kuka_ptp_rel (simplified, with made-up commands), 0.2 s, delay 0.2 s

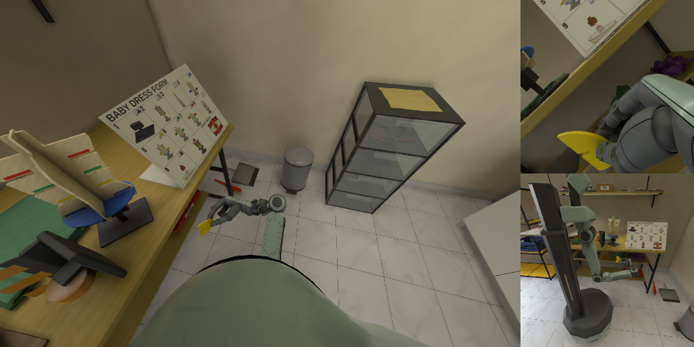R joints 21 3 104 87 -107 8, 431 116 705, -52 83 -18, 85 53 2, 0, tips 18 48 148, 29 65 149, 9 66 150, -13 52 68. Torso joints 355. Base. Head -10 49. Camera 106 -13 1332, 64 -11 -76, -17 -99 0

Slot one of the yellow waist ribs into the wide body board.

PTP_REL {A1 0.00, A2 0.04, A3 0.05, A4 0.03, A5 0.00, A6 0.10}
SET_torso({t1 18.3})
